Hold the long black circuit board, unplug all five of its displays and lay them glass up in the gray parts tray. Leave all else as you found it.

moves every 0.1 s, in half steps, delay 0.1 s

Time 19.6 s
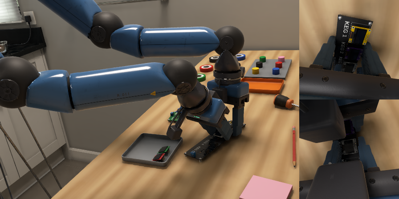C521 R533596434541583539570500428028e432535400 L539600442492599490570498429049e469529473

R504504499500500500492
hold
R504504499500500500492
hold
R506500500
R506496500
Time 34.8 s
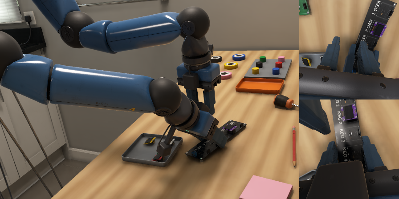C521 R528598431547575546570500428049e428521397 L527586443502600505576502435035e453525473

L561530483493510501500
L539532488496506501500
L519524493
hold
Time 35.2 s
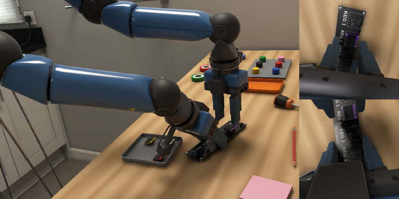C521 R528598431547575546570500428049e428521397 L540592440499600500571501429035e469510469

L501504499
hold
hold
hold
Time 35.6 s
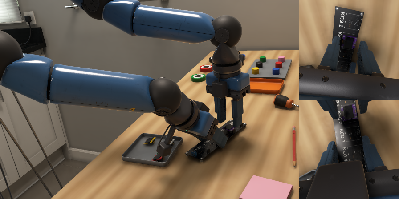C521 R528598431547575546570500428049e428521397 L540593440500600500571500429035e470509468

L503512500500502500500
L503520500
L503520500
L503516500
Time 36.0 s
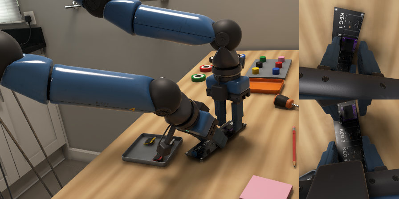C521 R528598431547575546570500428049e428521397 L540595440500600500570500429035e471508468

L503510500
hold
hold
L501502499500500500492
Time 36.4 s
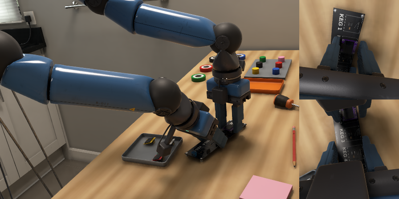C521 R528598431547575546570500428049e428521397 L540597440500600500570500429035e473506467

hold
hold
L504502502500500500492
hold
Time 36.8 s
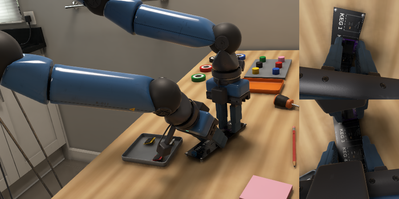C521 R528598431547575546570500428049e428521397 L540597440500600500570500429026e472507467

hold
L504502499500500500492
L506498500
L507494499
L506490500
